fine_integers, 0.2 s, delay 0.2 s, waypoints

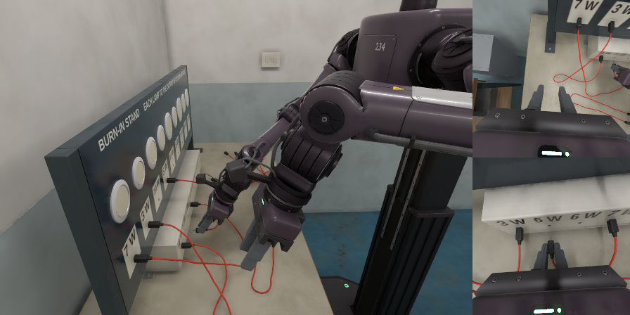R 583 45 60, 54 0 -84, 0 -100 0, 12. L 466 346 258, 41 0 -91, 0 -100 0, 30. Base. Camera 495 669 596, -3 -90 -43, -100 3 -1
58311,4540,5989,-30096,44,-8874,1207,46586,34623,25776,30717,-7,6572,2999,0,0,0

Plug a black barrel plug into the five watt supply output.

59738,4592,6293,-30095,48,-8874,0,46551,34596,25801,30725,-11,6578,2999,-18,54,2
